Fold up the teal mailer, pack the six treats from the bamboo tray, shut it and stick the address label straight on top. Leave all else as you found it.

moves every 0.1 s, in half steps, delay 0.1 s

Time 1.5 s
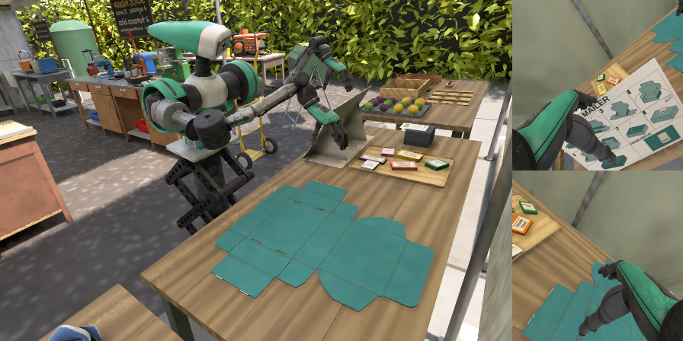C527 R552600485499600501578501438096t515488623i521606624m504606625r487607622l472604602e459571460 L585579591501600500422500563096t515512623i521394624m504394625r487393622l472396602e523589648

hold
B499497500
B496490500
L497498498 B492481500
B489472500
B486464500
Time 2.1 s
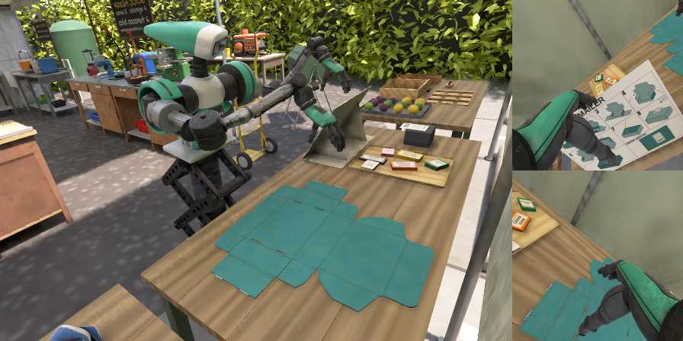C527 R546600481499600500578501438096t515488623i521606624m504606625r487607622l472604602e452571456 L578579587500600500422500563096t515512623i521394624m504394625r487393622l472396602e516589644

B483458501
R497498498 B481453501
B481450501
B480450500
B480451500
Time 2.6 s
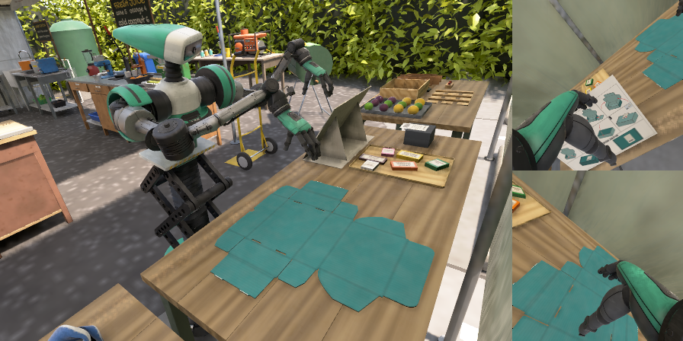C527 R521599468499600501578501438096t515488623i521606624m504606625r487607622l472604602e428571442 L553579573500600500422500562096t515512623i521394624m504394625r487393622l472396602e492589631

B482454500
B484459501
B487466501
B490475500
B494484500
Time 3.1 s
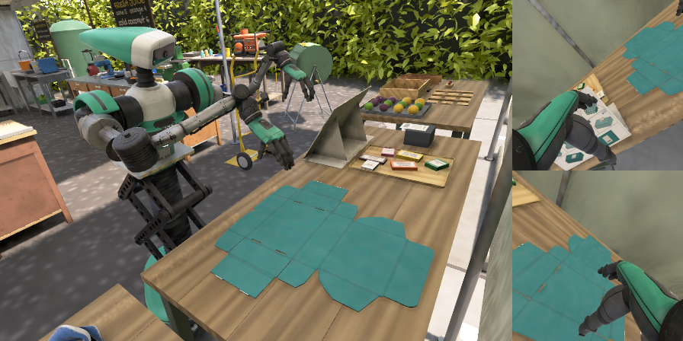C527 R502599457500600501578501438096t515488623i521606624m504606625r487607622l472604602e410571431 L534578562501600500422500562096t515512623i521394624m504394625r487393622l472396602e473589620

hold
hold
hold
hold
hold
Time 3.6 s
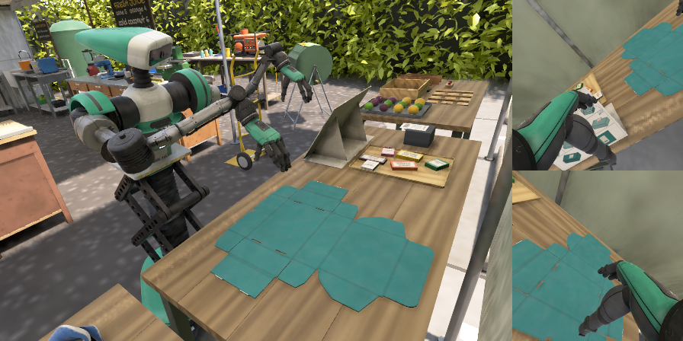C527 R501600456499600500578501438096t515488623i521606624m504606625r487607622l472604602e408571430 L533579562500600500422500562096t515512623i521394624m504394625r487393622l472396602e472589619

hold
hold
hold
R500498500 L500498500
R499486502e495466497 L497486501e502496494
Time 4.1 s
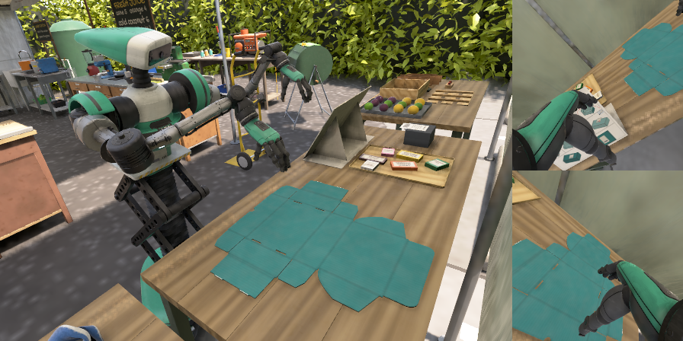C527 R501600456499600501578501438096t515488623i521606624m504606625r487607622l472604602e408571430 L533579562500600500422500562096t515512623i521394624m504394625r487393622l472396602e471589619

R497466501e489428498 L496468502e502484489
R497450501498500499500e486408503 L498452503498500499500e502468489
R497446501e486410507 L499448502e503460492
R499450502e489418509 L498450499e502456494
R501458498e489428509 L501458498e499460494
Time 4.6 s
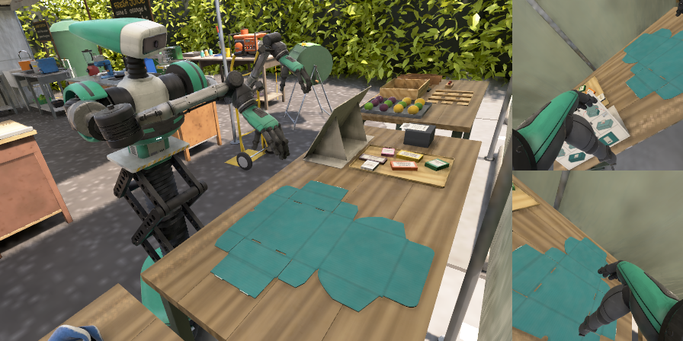C527 R501588456500600500578500438096t515488623i521606624m504606625r487607622l472604602e406553431 L532568562501600499422501562096t515512623i521394624m504394625r487393622l472396602e473583617

R501472498502500501500e492438509 L504472498e496470492
R501490498e494458506 L502488497e496486492
R501500498e496482502 Le499498494
R500504500 L500502500502500501500
hold
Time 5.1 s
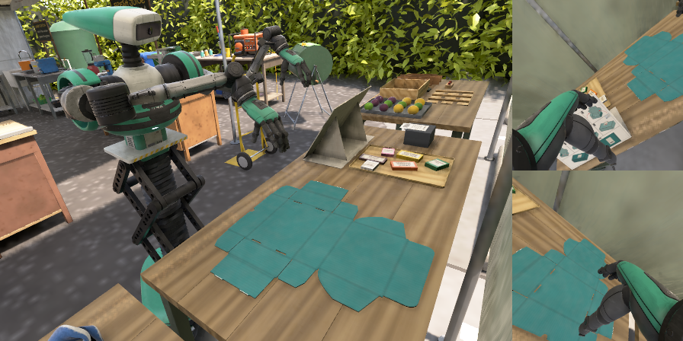C527 R501584456499600500578501438096t515488623i521606624m504606625r487607622l472604602e404539433 L533563562500600500422500562096t515512623i521394624m504394625r487393622l472396602e472576616

L500498500
hold
Li499500500m500504500
Li498500500m500524497r500516501l500505502
Li496500500m501550480r500543492l502529507
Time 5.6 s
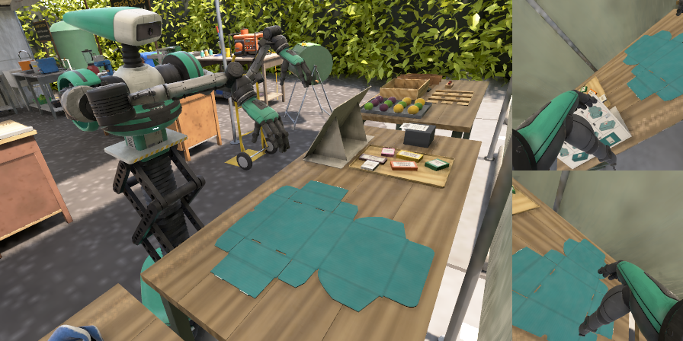C527 R501584456499600500578501438096t515488623i521606624m504606625r487607622l472604602e404539433 L533563562500600500422500562096t515512623i521394624m504397625r487394622l472396602e472576616

Li495500500m502554456r502561465l506557491
Lm502532457r503546448l507557463
Lm501511475l504531455
Ll500507469
Lm500501495l500500490
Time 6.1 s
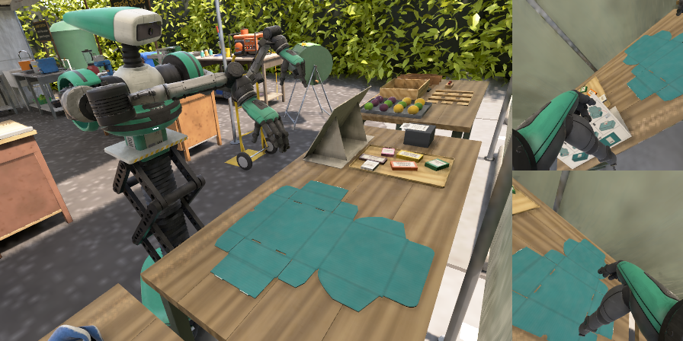C527 R501584456499600500578501438096t515488623i521606624m504606625r487607622l472604602e404539433 L533563562500600500422500562071t515512623i515396624m506456578r490460570l478462564e472576616

Lr500499496l501499495
Ri499500500m500496500
Ri497500500m500476497r500484501l500495502 Lr500500498l500500499
Ri496500500m501450480r500456492l502471507 Lr500500499l500500499
Ri495500500m502446456r502439465l506443491 Ll501500500
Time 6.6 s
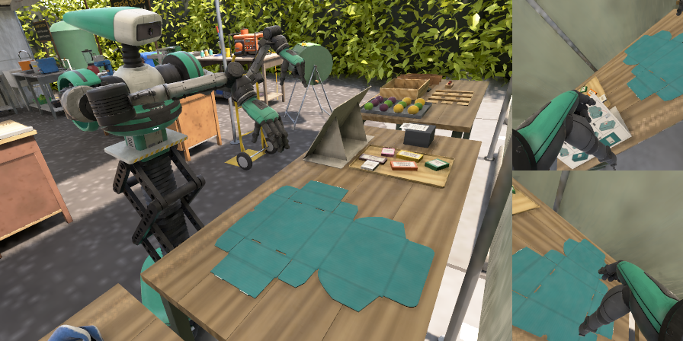C527 R501584456499600500578501438089t515488623i518605624m504577620r487585622l472594607e404539433 L533563562500600500422500562071t515512623i515396624m506456574r490460567l479461560e472576616

Rm502468457r503454448l507443463 Ll501500500
Rm501489475l504469455
Rr501497482l500493469
Rm500499495l500500490
Rr500501496l501501495
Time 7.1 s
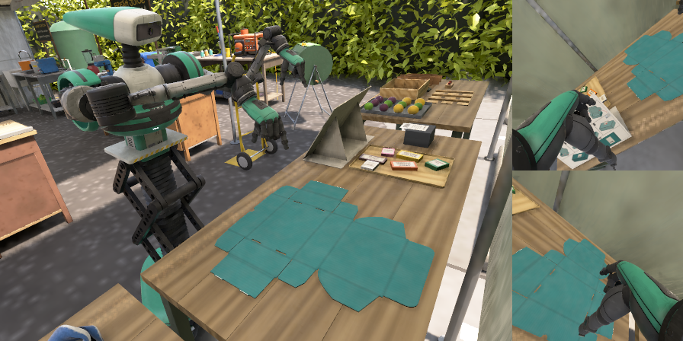C527 R501584456499600500578501438072t515488623i515605624m506544577r490539570l478538562e404539433 L533563562500600500422500562071t515512623i515396624m506456574r490460566l479461560e472576616

Rr500501496
Rr500500498l500500498
Rr500500499
hold
R501502506506502499500
R503510514514502497500l501501500
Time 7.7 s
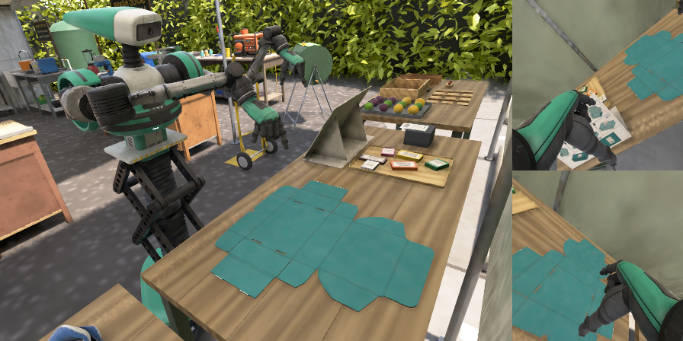C527 R501584457500600502578502437072t515488623i515605624m506544574r490540566l478538559e404540433 L533563562500600500422500562071t515512623i515396624m506456574r490460566l479461560e472576616

R504520527525504495500e494506494
R506526538536508493500e491508492
R507528551547514491500e494520491
R509528562560518490500e491528489
R508524570573524491500e489530488
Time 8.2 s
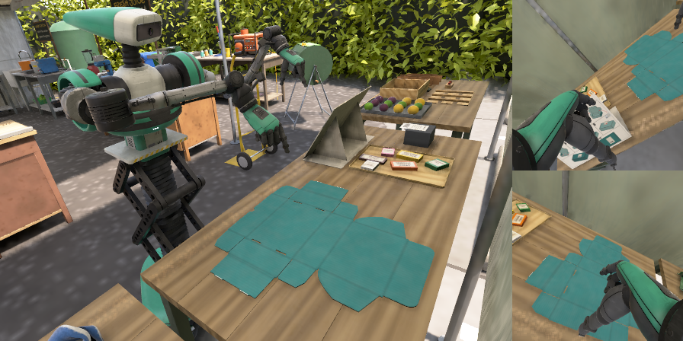C527 R503590468507594533573517434072t515488623i515605624m506544574r490540566l479539559e403542432 L533563562500600500422500562071t515512623i515396624m506456574r490460566l479461560e472576616

R509512576584530494500e489532488
R510502579595536499500e485538487
R513486577607542502500e485540487
R516464569616548506500e482544488
R519448551626552513500e478554490
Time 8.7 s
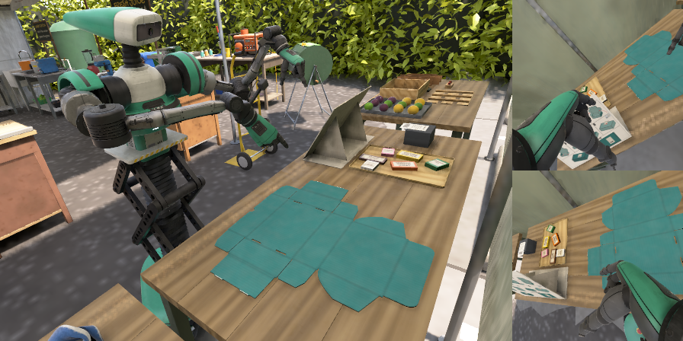C527 R508587493536528589550575456072t515488623i515605624m506544574r490540566l479539559e399554428 L533563562500600500422500562071t515512623i515396624m506456574r490460566l479461560e472576616

R523430527636554520500e478554493
R526424501642554526500e478556497
R527428470644552530500e478560500
R527436441645552532500e476560503
R523462416645552535500
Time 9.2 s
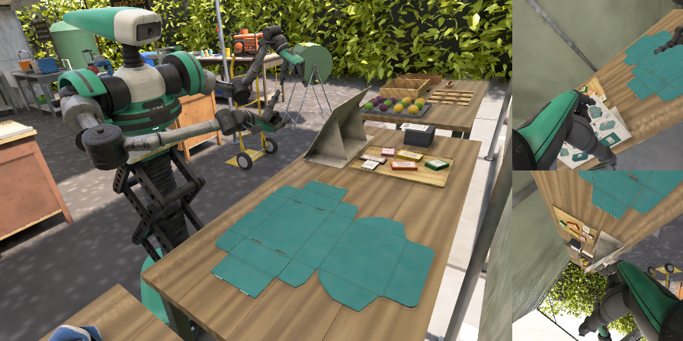C527 R517565488579448534530580553072t515488623i515605624m506544574r490540566l479539559e393568427 L533563562500600500422500562071t515512623i515396624m506456574r490460566l479461560e472576616

R517490400642552536500
R508524392637550540500e475560512
R496554391635550543500
R484582395631552545500
R469600402627554544500
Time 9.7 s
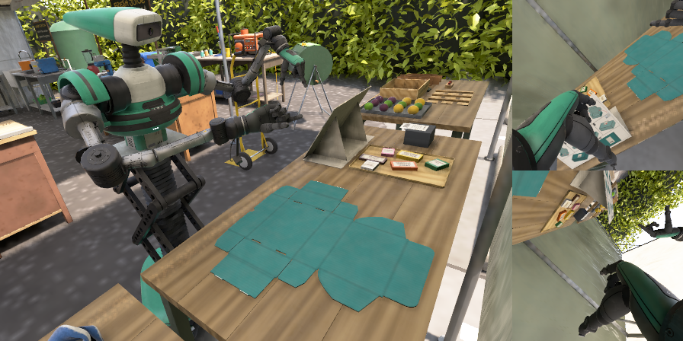C527 R518576456584501446554492584072t515488623i515605624m506544574r490540566l479539559e387582430 L533563562500600500422500562071t515512623i515396624m506456574r490460566l479461560e472576616

R454610411620558544500e472540510
R440608424610558545500e473526504
R433594438597558542500e476518500
R429580448585556538500e479512498
R431564456574554533500e482508495
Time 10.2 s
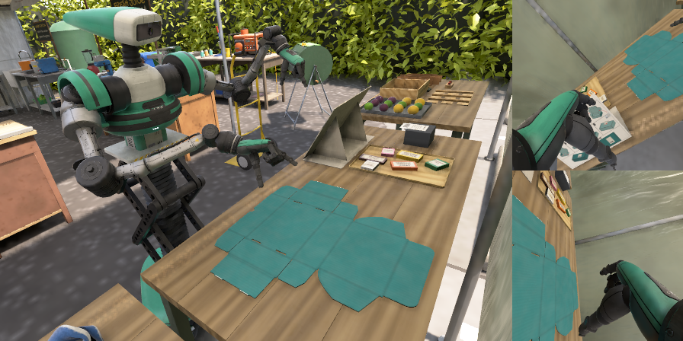C527 R503604438542577453591465524072t515488623i515605624m506544574r490540566l479539559e381588431 L533563562500600500422500562071t515512623i515396624m506456574r490460566l479461560e472576616

R434548465562550530500e484504494
R440536471551544527500e489502495
R445524478542538524500e491500496
R455518484533532520500e492498497
R466510489523524516500e495496497
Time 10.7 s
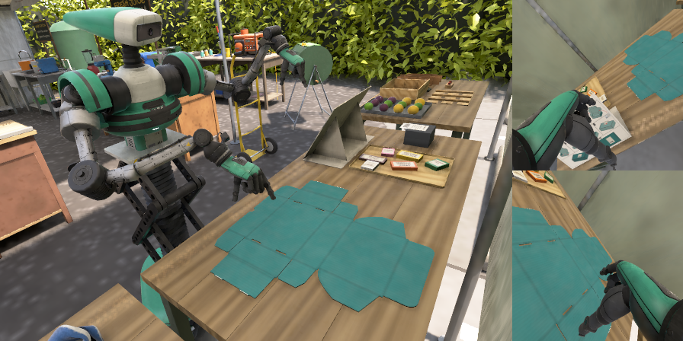C527 R485616432508599490595490471072t515488623i515605624m506544574r490540566l479539559e376590430 L533563562500600500422500562071t515512623i515396624m506456574r490460566l479461560e472576616

R476506493517516511500
R486502495510510507500
hold
hold
hold
hold
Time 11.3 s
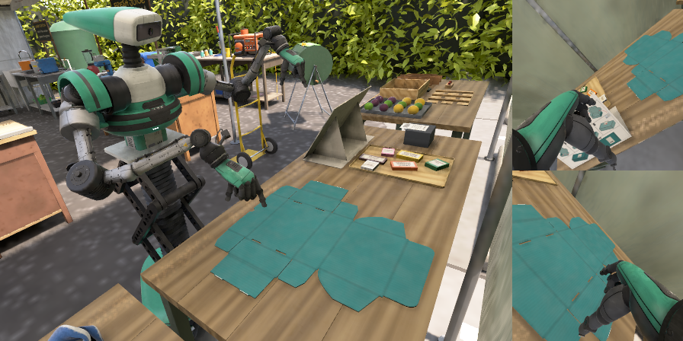C527 R480617431500600500592500460072t515488623i515605624m506544574r490540566l479539559e375590429 L533563562500600500422500562071t515512623i515396624m506456574r490460566l479461560e472576616

R503508499 L496528466500504500500
R506516499 L494556431500506500500
R508520498 L493568418500506500500
R511518498 L491568417498506499500
R510516499 L490568418498506499500
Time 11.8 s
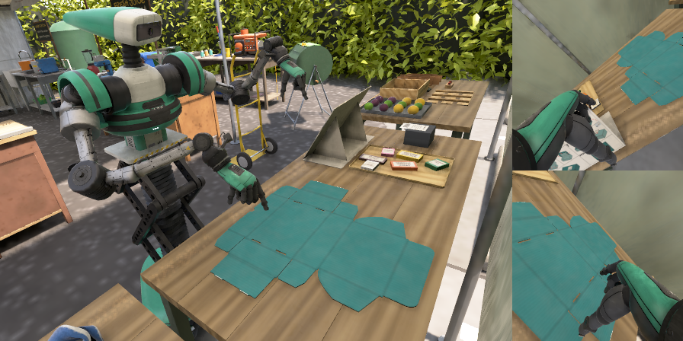C527 R482621431500600500592500460072t515488623i515605624m506544574r490540566l479539559e376590430 L532575548500600501424500565071t515512623i515396624m506456574r490460566l479461560e472579614

R507516500 L492566420498508499500
R508518498 L492566420498508499500
R508518498 L492566420498506499500
R508518498 L493566418498506499500
R508518498 L493566418498506499500
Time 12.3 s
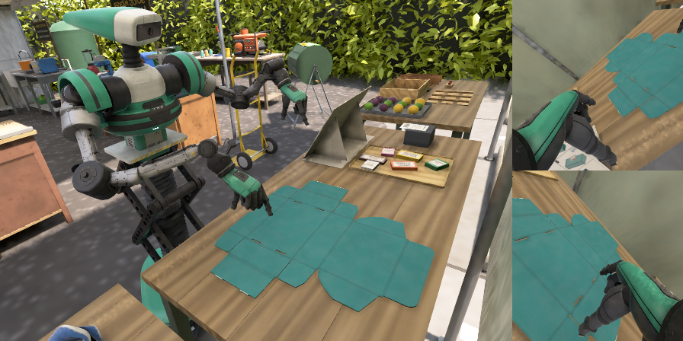C527 R484626431500600500592500460072t515488623i515605624m506544574r490540566l479539559e378591432 L529595524500600501429500571071t515512623i515396624m506456574r490460566l479461560e474585606

R510518499 L490568418498506499500
R508518498 L490568418498506499500
R508516498 L493566418498508499500
R508516498 L493566418498508499500
R510518499 L493566418498506499500
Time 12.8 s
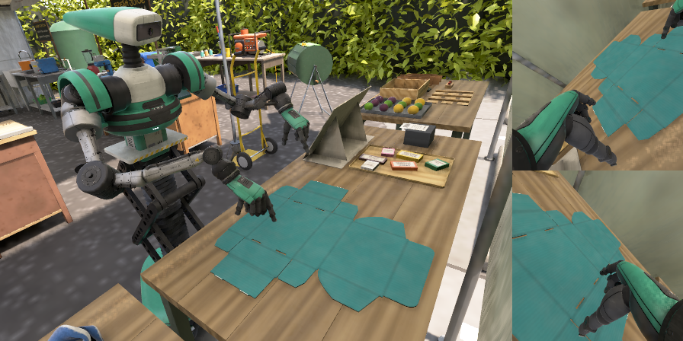C527 R487631430500600500592500460072t515488623i515605624m506544574r490540566l479539559e379592433 L527611504500600500434500575071t515512623i515396624m506456574r490460566l479461560e475592595

R508518498 L493566418498506499500
R508516498 L493568418498506499500
R508516498 L492568420498506499500
R508516498500498500500 L492566420498506499500
R507516500 L493562425498506499500
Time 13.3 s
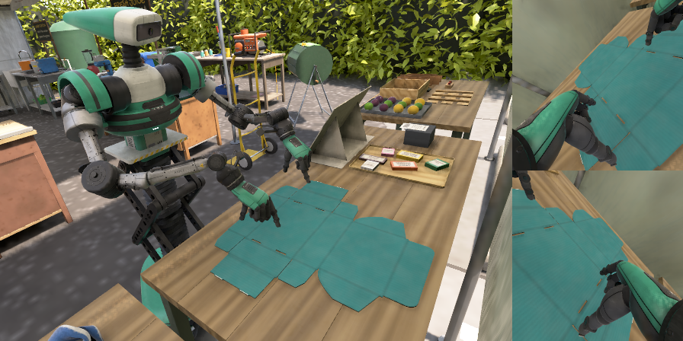C527 R489636430500600500592500461072t515488623i515605624m506544574r490540566l479539559e381593435 L524630482500600500438500579071t515512623i515396624m506456574r490460566l479461560e473599577

R504510501 L495538453
L500512483499502497500
hold
hold
hold
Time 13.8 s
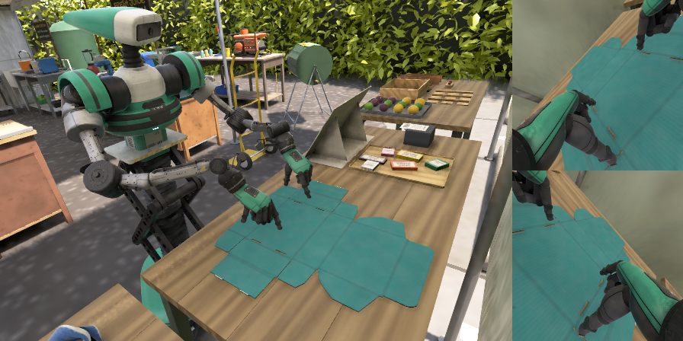C527 R490637430500600500592500461072t515488623i515605624m506544574r490540566l479539559e382593436 L524637474501600500441500580071t515512623i515396624m506456574r490460566l479461560e472600569

hold
hold
R499498497
hold
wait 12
R502542501 L500540500
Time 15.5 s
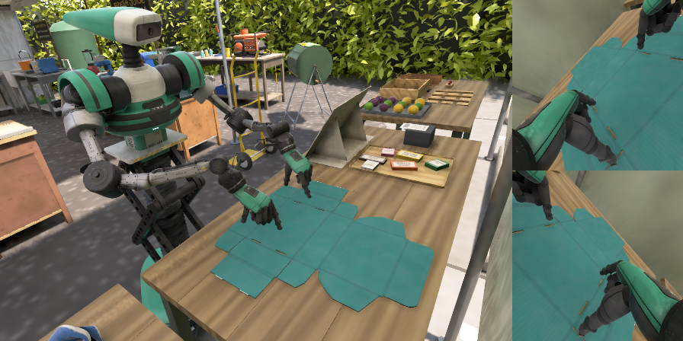C527 R490637429500600500592500461072t515488623i515605624m506544574r490540566l479539559e382593436 L524637474501600500440501580071t515512623i515396624m506456574r490460566l479461560e472600569

R503578499 L501576498
R501574498 L500572500
R501546498 L500542500
R500522500 L497520501
hold
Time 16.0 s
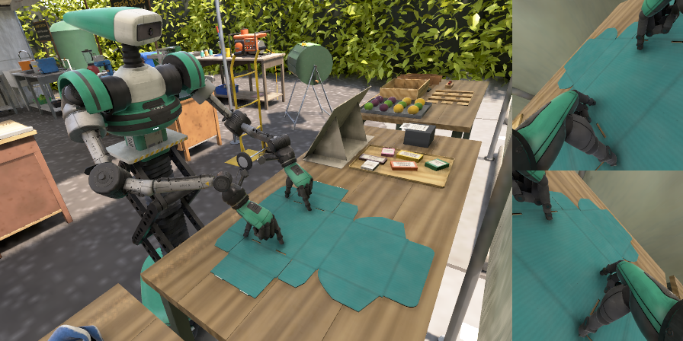C527 R491651429500600500592500461073t515487623i515605624m506544574r490540566l479539559e383596439 L524650473501600500441501580072t515513623i515396624m506456574r490460566l479461560e469603568

L499508502i500498499
Ri501500500
hold
Li501497499
R492508502t501502500i501500500 L493506503i501496499
R471508507e470506487 L473506508
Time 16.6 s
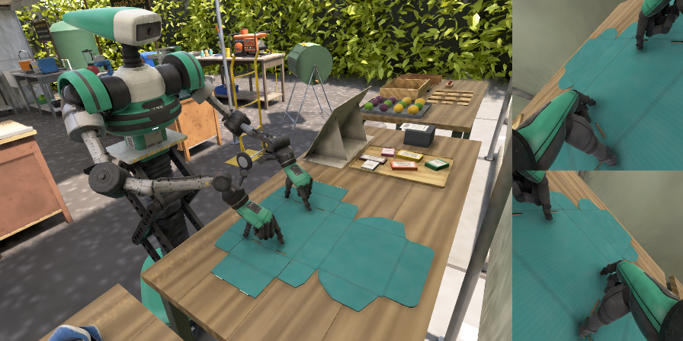C527 R490651429500600500592500461073t515487623i515606623m506544574r490540566l479539559e383596440 L524650473501600500441501580071t515513623i515396624m506456574r490460566l479461560e469603568

R448508513t501501500 L449506514t502500500
R428510517t501499500i501499500 L430506518
R420508518t501498500 L422506520t504501500
R417510519t500498500i500498501 L420506518t504501500i499501500
R417508519i500497501 L420506518t504501500
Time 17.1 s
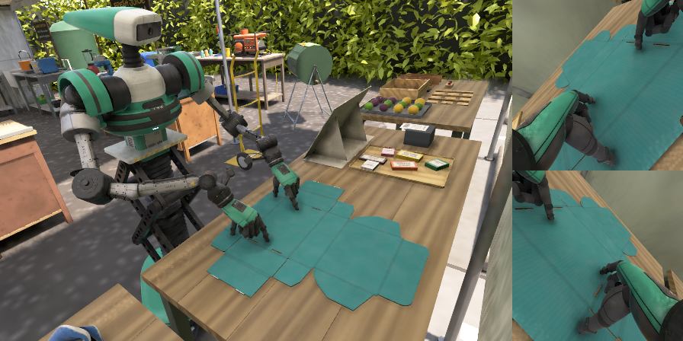C527 R477651433500600500592500461071t516489623i516606623m506544574r490540566l479539559e369599436 L511650477501600500441501580073t513512623i516392623m506456574r490460566l479461560e464607575

R419508520i499496501 L422506520t504500500i500501500
R422510520i500495501 L424506519i500501501
R430508518t501498499i500494502 L431506516
R443502512t501501500i500491503e450488488 L446498512t505496502i500504502
R469482506i500490503e473486487 L471478507t503495502i500505502
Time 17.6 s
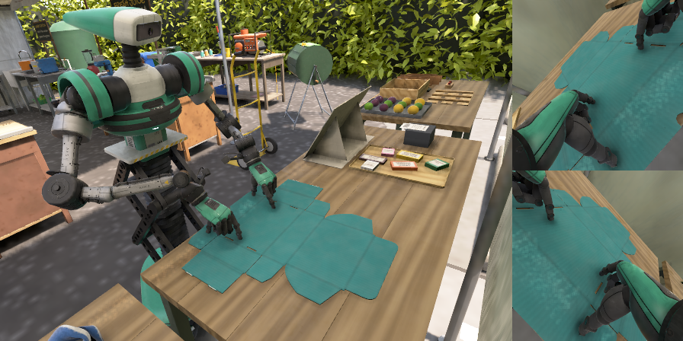C527 R456651438500600500592500461070t515488623i516602624m506544574r490540566l479539559e348598432 L490650482501600500441501580074t515513622i515394623m506456574r490460566l479461560e456611585

R491464499t500505502i500488503e495486487 L494462501499502502500t501492502i500503501
R505460486500498500500i500498501 L517460497499504502500t497480503i500514503m500500499r500500498l500500499
R512472475498494499500t499504501i499504499 L529474496500508500500t497498500i500501500r500500499
R517488461499490497500t500513502i500496500m500500499r500500499l500500499 L542488495498510499500t498501499i500500499m500500501r499500500l499500500
R521498454499486497500t500502500i500505498m500500501r499500500l500499500 L551498493497512498500t499494501i500504501m500500499r500500499l500500499
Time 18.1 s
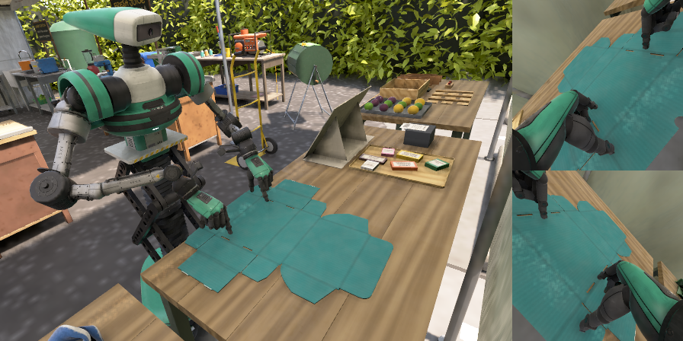C527 R455644436501600499593499463061t515493625i515593627m506544574r490540566l479539559e347595430 L491643482501600499443501582051t516498626i515408627m506456573r490460565l479461559e459609585

R521502451499486497500t500502499i500506498m500500501r499500500 L554500491496514499500t500500499i500495498m500500501r500500501l500500501
R521502451501488496500t500499499i500505498r500500501l500500501 L554500491496514499500t500499499i500498498
R521502451501488496500t500502499i500500498 L554502491495512497500i500498498
R524500451499486497500t500504500i500499498 L553502492495512497500t500498500i500504498
R524500451498486496500t500504499i500498497 L553502492497512498500t500496498i500501499
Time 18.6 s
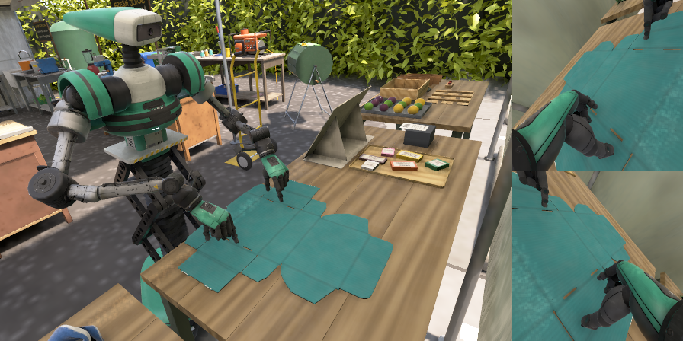C527 R461644421504600500597496476053t515500624i515590627m506544575r490540567l479539560e351591426 L506643479502600496455505589053t515500624i515408626m506456574r490460566l479461560e466605582

R521500451499486494500t500505497i500496494r500500499 L554500491497512498500t500496497i500503496
R521500451501488496500t500505494i500496493 L553500490496514499500t500496495i500504493
R522500450501488496500t500509500i500494501m500500499l500500499 L552502491496514499500t500496493i500505492
R522502452499486494500t499499501i499502501 L553502492495512497500t500496494i500504493
R521502451498486496500t500500497i500497492 L553502492495512497500t500494491i500505493
